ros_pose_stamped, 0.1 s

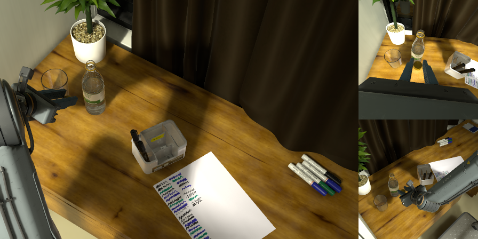R 541 344 172, 76 -7 -64, -9 -100 0, 31. Camera -92 -305 1362, 51 24 -82, 51 -86 6
pose: {position: {x: 0.5411, y: 0.3443, z: 0.1719}, orientation: {x: 0.906, y: -0.040, z: 0.422, w: 0.019}}
gripper: {position: 0.0307}

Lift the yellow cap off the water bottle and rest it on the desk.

pose: {position: {x: 0.5359, y: 0.3455, z: 0.1208}, orientation: {x: 0.906, y: -0.040, z: 0.422, w: 0.017}}
gripper: {position: 0.0230}
